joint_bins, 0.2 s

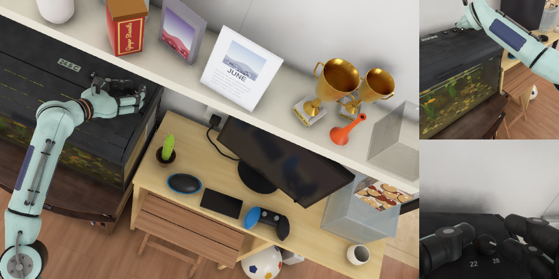R joints -47 85 -109 34 26 61 98, 918 -22 1139, 83 -40 -39, -32 -91 26, 30, tips 0 -28 177, 15 25 178, -15 25 178. L joints -27 -39 -27 113 -4 67 20, 390 316 1263, 67 -63 -39, -65 -75 8, 152, tips 0 92 177, 15 -91 178, -15 -91 178. Torso joints 389. Camera 334 -268 2243, 43 -2 -90, 35 -92 19

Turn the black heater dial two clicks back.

119 126 139 150 138 106 115 51 128 128 128 128 128 128 128 128 128 128 128 128 128 128 128 128 255 128 128 128 128 128 128 128 128 128 128
